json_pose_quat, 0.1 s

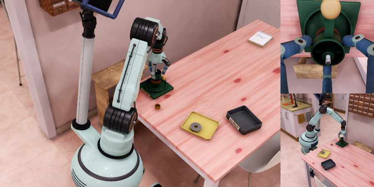R 404 254 853, 0 0 -100, -86 50 0, 61, tips 0 -38 146, 33 19 147, -33 19 146. Base. Camera -628 -840 2056, 48 57 -67, 77 -64 0
{"arm": {"position": [0.404, 0.254, 0.853], "rotation": [0.000, -0.499, 0.867, -0.002], "gripper": 0.061, "thumb": [0.000, -0.038, 0.146], "index": [0.033, 0.019, 0.147], "middle": [-0.033, 0.019, 0.146]}, "base": [0.000, 0.000, 0.000]}

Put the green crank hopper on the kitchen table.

{"arm": {"gripper": 0.051, "thumb": [0.000, -0.034, 0.146], "index": [0.029, 0.016, 0.147], "middle": [-0.029, 0.017, 0.146]}}
